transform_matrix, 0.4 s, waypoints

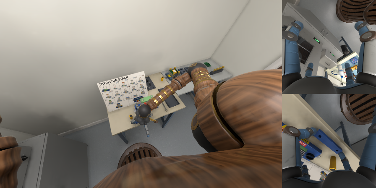R 376 -144 19, 16 0 -99, 0 100 0, 113, tips 0 -65 179, 146 0 158, 0 67 179, -146 0 158. L 128 527 514, 0 0 -100, 0 -100 0, 195, tips 0 110 179, 110 0 179, 0 -110 179, -110 0 179. Base. Head -22 55. Camera 103 -27 849, 53 -22 -82, -38 -93 0
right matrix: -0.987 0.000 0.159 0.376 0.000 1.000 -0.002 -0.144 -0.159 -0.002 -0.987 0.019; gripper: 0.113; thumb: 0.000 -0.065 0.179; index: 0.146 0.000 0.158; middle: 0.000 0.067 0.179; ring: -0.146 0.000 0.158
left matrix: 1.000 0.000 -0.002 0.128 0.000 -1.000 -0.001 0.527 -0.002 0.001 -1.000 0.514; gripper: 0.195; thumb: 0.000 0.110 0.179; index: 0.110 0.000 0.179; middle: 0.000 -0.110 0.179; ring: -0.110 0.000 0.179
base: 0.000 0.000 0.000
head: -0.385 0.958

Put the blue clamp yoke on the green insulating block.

right matrix: -0.987 0.000 0.159 0.375 0.000 1.000 -0.002 -0.143 -0.159 -0.002 -0.987 0.030; gripper: 0.095; thumb: 0.000 -0.044 0.175; index: 0.132 0.000 0.168; middle: 0.000 0.035 0.172; ring: -0.133 0.000 0.168
left matrix: 1.000 0.000 -0.001 0.128 0.000 -1.000 -0.001 0.526 -0.001 0.001 -1.000 0.514
head: -0.383 0.959
